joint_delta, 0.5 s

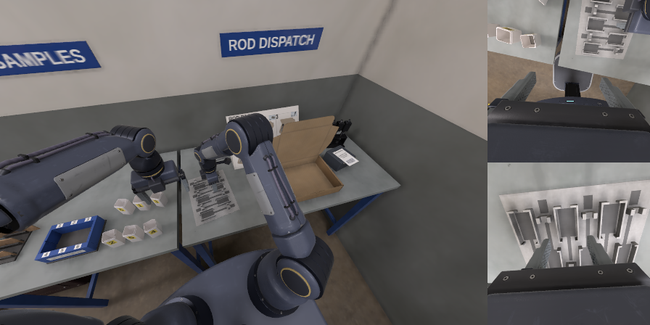R joints -23 56 -14 83 -11 47 114, 532 -73 906, 0 0 -100, -100 1 0, 62. L joints -36 19 -8 100 -16 71 34, 395 86 1125, 0 0 -100, 0 -100 0, 110. Torso joints 576. Base. Head -23 48. Camera 45 -31 1588, 61 -26 -75, -39 -92 0

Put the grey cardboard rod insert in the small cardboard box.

R514543497498502455498500 B500500500
